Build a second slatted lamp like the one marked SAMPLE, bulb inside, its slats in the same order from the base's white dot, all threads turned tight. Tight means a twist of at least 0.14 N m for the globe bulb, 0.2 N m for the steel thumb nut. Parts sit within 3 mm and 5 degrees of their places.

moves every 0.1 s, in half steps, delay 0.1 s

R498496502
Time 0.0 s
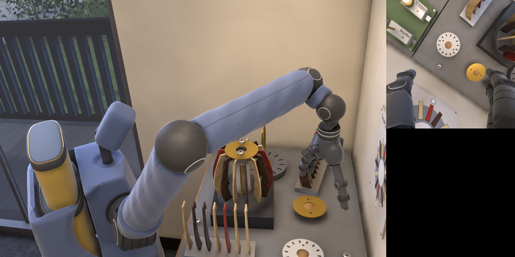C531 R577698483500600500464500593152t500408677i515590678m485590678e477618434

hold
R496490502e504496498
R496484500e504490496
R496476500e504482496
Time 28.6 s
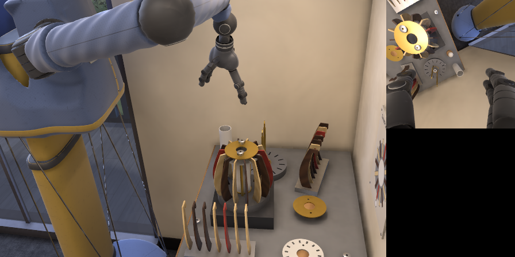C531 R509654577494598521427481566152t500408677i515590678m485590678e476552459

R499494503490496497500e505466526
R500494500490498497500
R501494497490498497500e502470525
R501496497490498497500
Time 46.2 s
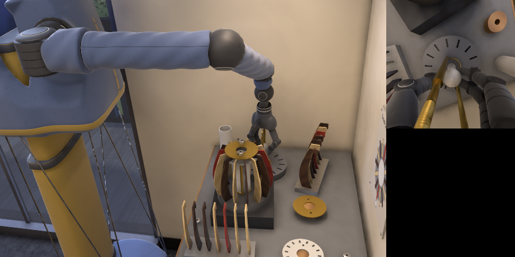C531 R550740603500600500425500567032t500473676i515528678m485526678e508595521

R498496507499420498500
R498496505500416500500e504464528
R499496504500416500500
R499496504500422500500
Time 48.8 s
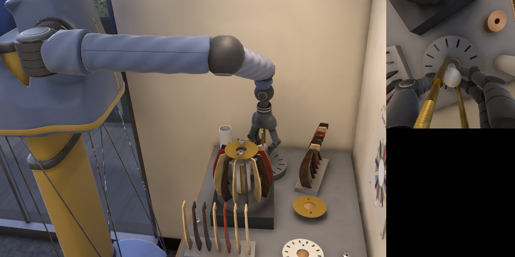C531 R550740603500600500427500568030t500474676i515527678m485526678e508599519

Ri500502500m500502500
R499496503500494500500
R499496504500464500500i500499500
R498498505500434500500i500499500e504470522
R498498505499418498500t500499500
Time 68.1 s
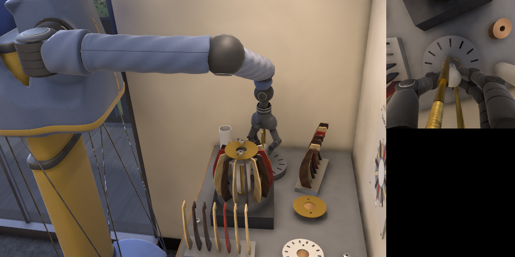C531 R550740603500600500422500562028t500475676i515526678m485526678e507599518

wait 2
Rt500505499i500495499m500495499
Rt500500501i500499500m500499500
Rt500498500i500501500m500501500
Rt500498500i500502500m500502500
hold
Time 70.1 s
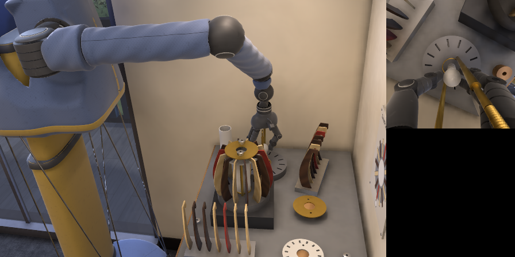C531 R550740603500600500402500481033t500472676i515528678m485528678e509587526

R499498503500512500500
R499498503500538500500t500501500i500501500m500499500
R500498500500566500500t500504498i500498499m500497498e499530485
R499496498500580500500t500509497i500494498m500494497
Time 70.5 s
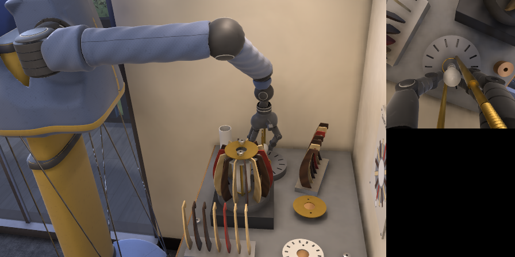C531 R550740603500600501400500494031t500473677i515527678m485526679e509590524

R497496499498580501500t500512496i500491498m500491497
R498496501498580501500
R498496501499576498500i500491498m500490498
R498496501499548498500t500511496
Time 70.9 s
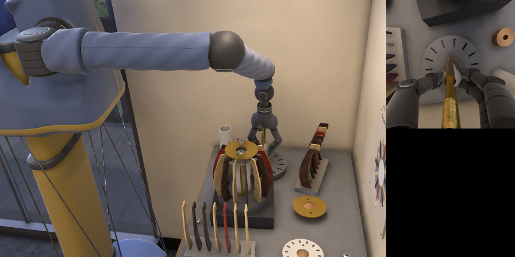C531 R550740603499600500414499551028t500475676i515526678m485525678e508597520

Ri500490497m500490497
hold
hold
hold
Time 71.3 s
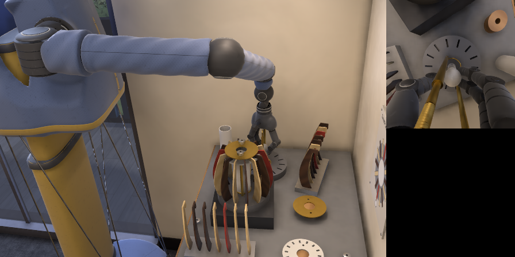C531 R550740603500600500427500568028t500475676i515526678m485525678e507600518

hold
R499494503
hold
hold
Rt500505499i500495499m500495499
Rt500501500i500499500m500499500
Rt500499500i500502500m500502500
Rt500498500i500502500m500502500
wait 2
R499498503500482500500e504492511
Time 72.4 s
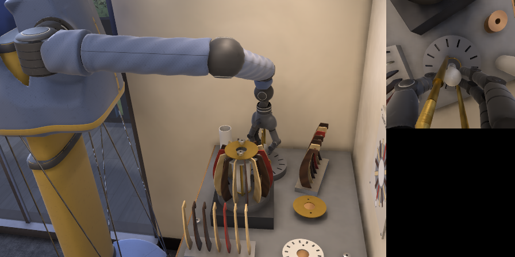C531 R550740603500600500427500568033t500473676i515529678m485528678e507600518

R499498503500448500500i500500499
R497496503500424500500
R499494504500418500500i500499500e505464526
R498498505500416500500
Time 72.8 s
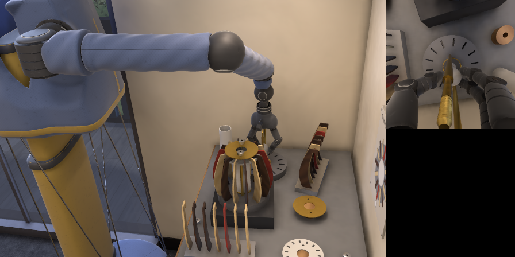C531 R550739603500600500409500540034t500472676i515530678m485528678e508595520

R499498504500416500500t500500499i500499500
R496500501500434500500
R498496501500468500500
hold
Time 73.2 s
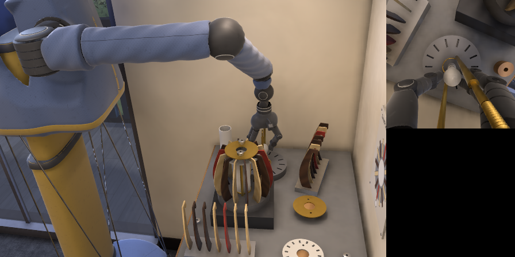C531 R550740603500600500401500484034t500472676i515529678m485528678e509588525

hold
Rm500500499
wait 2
R497500503
hold
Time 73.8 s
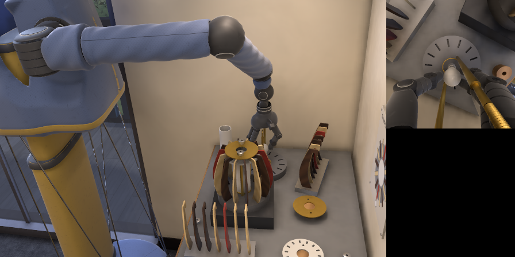C531 R550740603500600500402500481034t500472676i515529678m485528678e509588526

R499498503
Ri500499500
hold
R499498503500502500500t500503501i500496500m500496500
R499498503500506500500
R498498501500524500500i500501500m500496501
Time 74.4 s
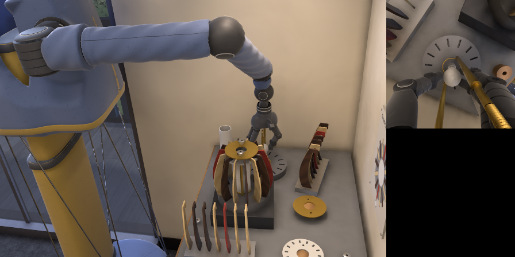C531 R550740603500600500402500481033t500473676i515528678m485528677e509588526

R498496501500554500500t500502499i500497499m500499500
R500498500500574500500t500507497i500494498m500495498e499532485
R499498498498580501500t500511495i500490497m500492497
R497496499498580501500t500510496
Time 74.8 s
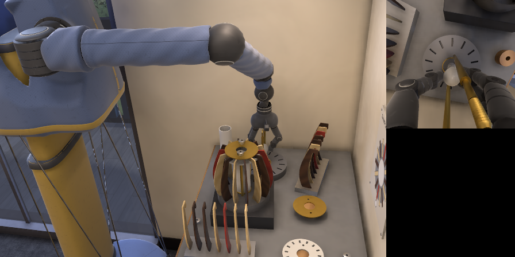C531 R550740603500600501401500516030t500474676i515528678m485526678e508592522

R497496499499582498500t500511497i500489498m500491498
R497496499499562498500
R496496501500530500500
Ri500490497m500491497
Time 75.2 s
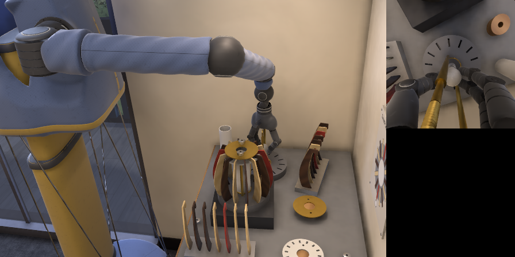C531 R550740603500600500424500566029t500475676i515527678m485526678e507600518

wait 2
Rt500506498i500495499m500496499
Rt500501500i500500501m500500501
Rt500498500i500502500m500502500
Rt500497500i500503500m500503500
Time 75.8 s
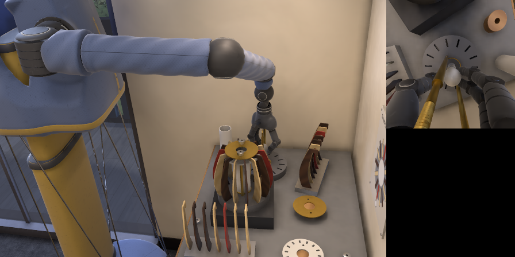C531 R550740603500600500427500568031t500474676i515527679m485526678e507601518

hold
hold
R499498503500480500500i500499500
R499498504500448500500t500499500i500499500e505474521
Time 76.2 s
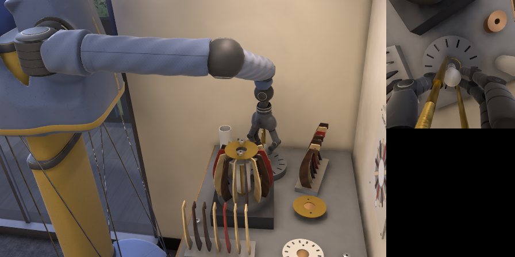C531 R550740603500600500426500567035t500471676i515530678m485529678e507600518

R499496504500424500500
R498496507499416498500t500499500
R498496505500416500500
R497498503500416500500e504466528
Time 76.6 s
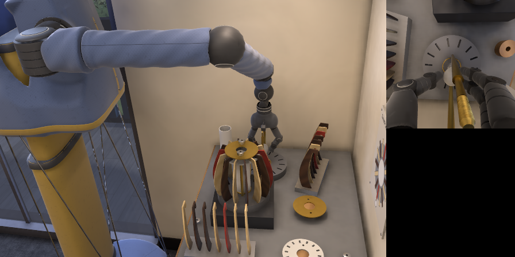C531 R550740603500600500402500518036t500470676i515529678m485529678e508593522

R499498503500436500500
R499498503500470500500
R499496503500492500500
hold
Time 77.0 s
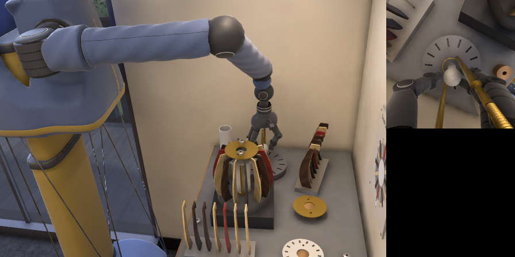C531 R550740604500600500402500480036t500470676i515529678m485529678e509587526

hold
R499498503500506500500t500505500i500495500m500495500
R499498503500514500500
R498498501500538500500t500501500i500499500m500499500
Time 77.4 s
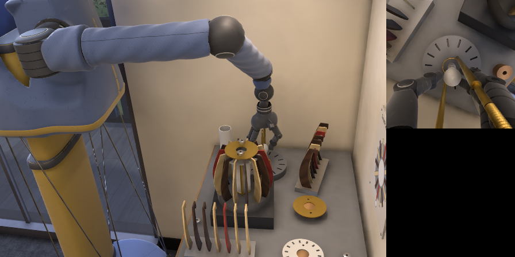C531 R550740603500600500401500483033t500472676i515528679m485527678e509588526

R498498501500566500500t500502499i500497499m500498499
R499498498500578500500t500507497i500493497m500494497e500538483
R499498498500580500500t500511496i500490497m500491497
R498496501497580499500i500491497
